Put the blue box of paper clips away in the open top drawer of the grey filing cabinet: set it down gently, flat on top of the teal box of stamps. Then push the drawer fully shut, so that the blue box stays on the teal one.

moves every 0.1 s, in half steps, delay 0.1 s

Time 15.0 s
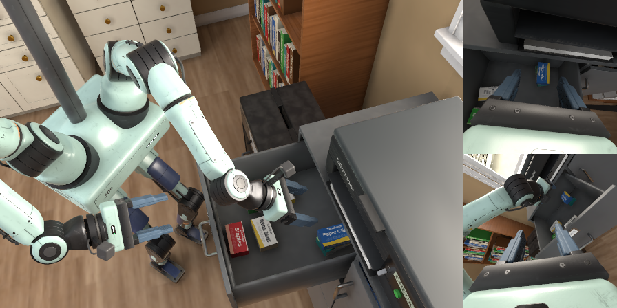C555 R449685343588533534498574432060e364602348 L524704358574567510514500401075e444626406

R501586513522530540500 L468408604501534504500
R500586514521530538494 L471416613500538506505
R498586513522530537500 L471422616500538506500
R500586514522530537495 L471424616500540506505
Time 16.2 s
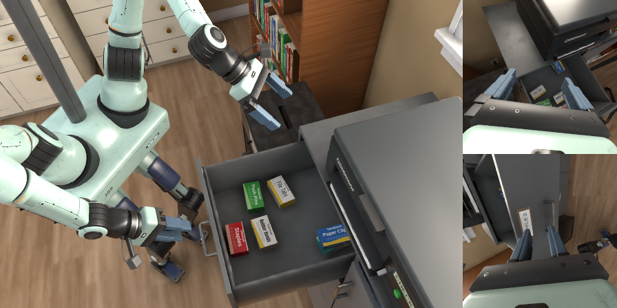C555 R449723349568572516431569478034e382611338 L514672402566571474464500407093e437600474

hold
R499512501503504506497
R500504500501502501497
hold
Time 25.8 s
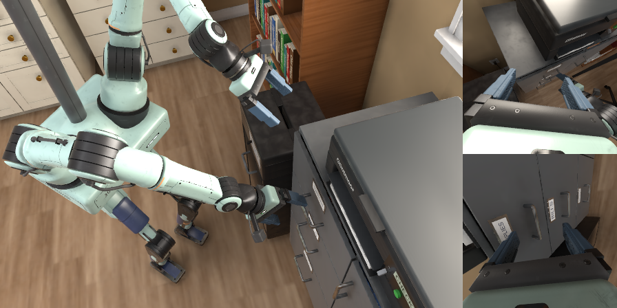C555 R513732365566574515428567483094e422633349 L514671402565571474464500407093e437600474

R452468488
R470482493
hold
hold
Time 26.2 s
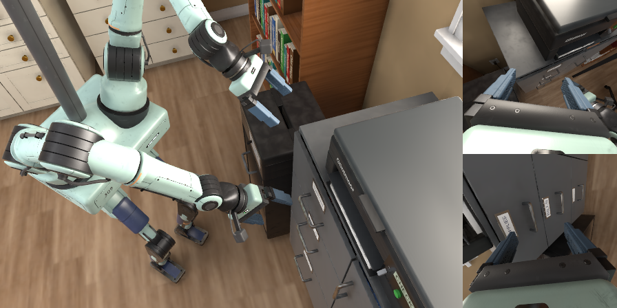C555 R506726363565574516428567483094e417627348 L514671402565571474464500407093e437600474

hold
R500498500
hold
hold
hold
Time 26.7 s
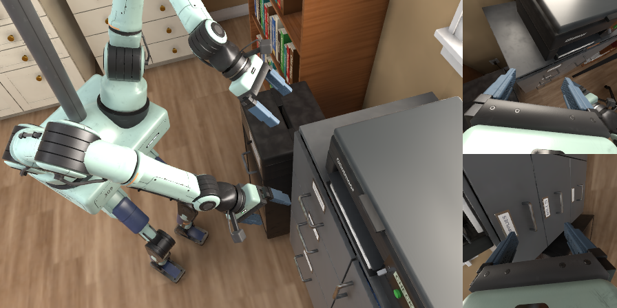C555 R505726363565574516427567483094e417627348 L514671402565571474464500407093e437600474

hold
hold
hold
hold
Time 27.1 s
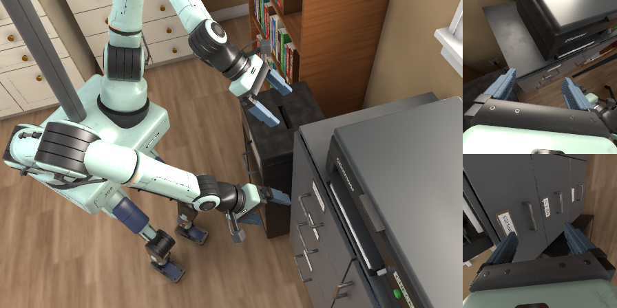C555 R505726363565574516427567483094e417627348 L514671402565571474464500407093e437600474

hold
hold
hold
hold
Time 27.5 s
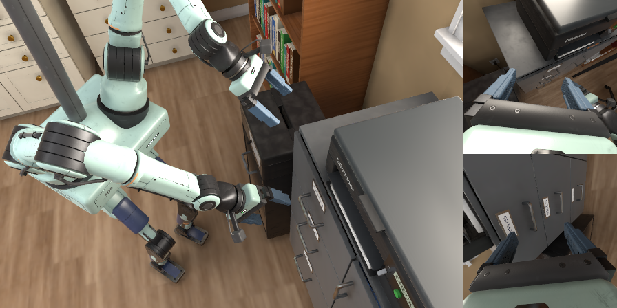C555 R505726363565574516427567483094e417627348 L514671402565571474464500407093e437600474

done
